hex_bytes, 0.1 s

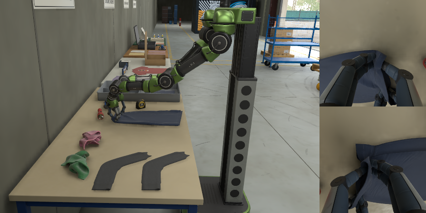R -266 714 1939, 19 98 -2, 93 -18 32, 1, tips 0 -18 144, 12 0 144, -12 0 146. L -283 713 1816, 21 98 -2, -84 19 51, 0, tips 0 15 143, 12 -1 145, -12 0 147. Base. Camera 1556, 1 32 95, 100 -2 0

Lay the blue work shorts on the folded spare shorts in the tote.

7E88197AF8188087FFFFF8008008008008008008008008007F27E57BA7D97FC826FFF800800800800800800800800800800800800
